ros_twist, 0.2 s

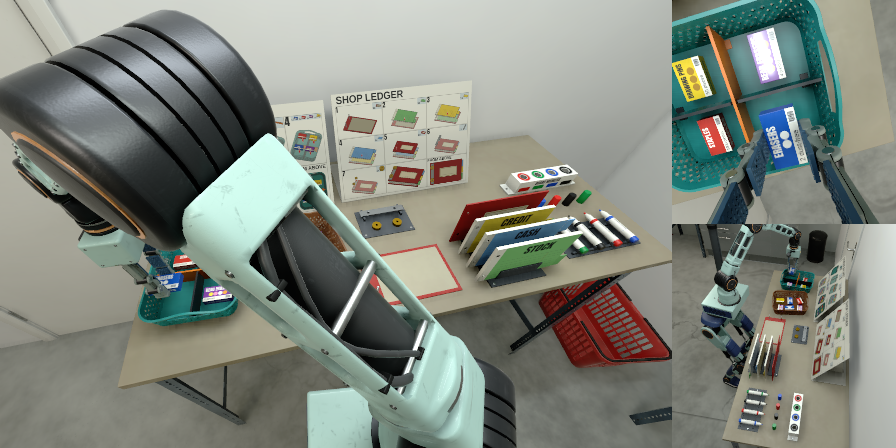R 329 457 99, 0 -1 -100, -100 -8 0, 35. Base. Camera -2 128 616, 66 -6 -75, -9 -100 0

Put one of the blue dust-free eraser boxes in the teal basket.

twist: {linear: {x: 0.000, y: 0.001, z: -0.060}, angular: {x: 0.04, y: 0.00, z: -0.01}}
gripper: {position: 0.033}
cmd_vel: {linear: {x: 0.000, y: 0.000}, angular: {z: 0.00}}
